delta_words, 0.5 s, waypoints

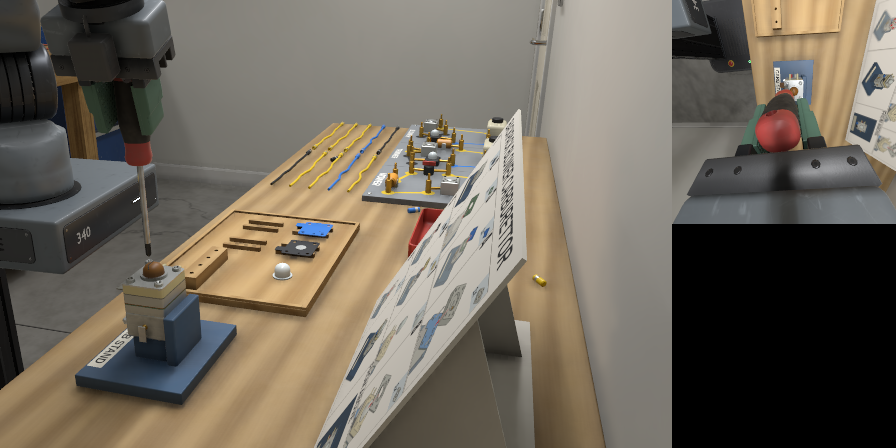R -199 129 623, 3 95 30, 99 1 -12, 33. Base. Camera 1221, 0 36 93, 100 -1 0

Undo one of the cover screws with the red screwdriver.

R left 10 up 1 away 9 cw 68 close 33 B500500500
